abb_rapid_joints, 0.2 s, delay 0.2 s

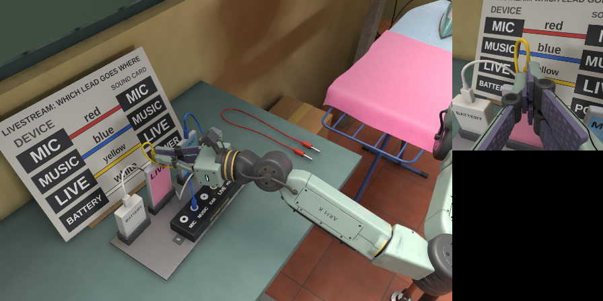R joints -105 87 75 99 119 28 -27, 738 504 178, 93 32 -18, 32 -95 0, 0. Torso joints 571. Base. Camera 265 913 810, 42 -57 -71, -80 -60 1
MoveAbsJ [-104.6,86.6,75.2,99.5,118.6,28.5,-26.9], vmax, fine, tool0;
g_MoveTo 0.0;
Set_torso [571.2];
Set_base [0.0,0.0,0.0];

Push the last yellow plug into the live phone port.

MoveAbsJ [-104.6,87.2,74.5,99.5,117.8,29.0,-26.8], vmax, fine, tool0;
g_MoveTo 29.0;
Set_base [0.1,0.2,0.0];
